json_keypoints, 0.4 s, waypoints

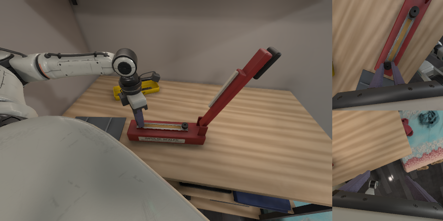R 518 -301 246, 0 0 -100, 0 -100 0, 128. L 323 359 97, 0 0 -100, -35 -94 0, 26. Base. Head 40 46. Camera 132 52 518, 53 45 -72, 64 -77 0
{"right": {"points": [517.9, -300.7, 365.8, 517.9, -226.7, 245.8, 517.9, -374.7, 245.8]}, "left": {"points": [323.3, 359.1, 217.0, 315.2, 337.7, 96.9, 331.3, 380.9, 97.0]}, "base": [0.0, 0.0, 0.000], "head": [0.699, 0.800]}

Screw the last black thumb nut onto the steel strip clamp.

{"right": {"points": [518.0, -300.5, 365.7, 518.0, -226.5, 245.7, 518.1, -374.5, 245.7]}, "left": {"points": [323.2, 359.2, 216.0, 307.9, 348.1, 96.0, 338.6, 370.7, 96.1]}, "base": [0.1, 0.0, 0.000]}
